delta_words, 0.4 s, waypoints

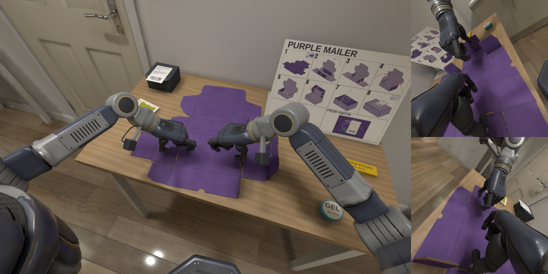R 66 528 340, -5 100 2, -92 -5 39, 29, tips 16 16 107, 16 77 107, 6 44 74, -10 40 66, -22 39 59. L -90 561 376, 7 100 1, -100 7 -2, 32, tips 15 -14 109, 15 -80 110, 6 -43 74, -10 -41 66, -21 -39 60. Base. Head 12 52. Camera 1386, 0 79 62, 100 0 0

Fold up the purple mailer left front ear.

R left 16 down 56 away 51 tipnear 1 tipright 3t500499500i500500500m500500500r500500500l500500501 L left 69 up 11 near 37 tipnear 1 tipright 1 close 1t500500500i500500500r500500500l500500499 B500500500
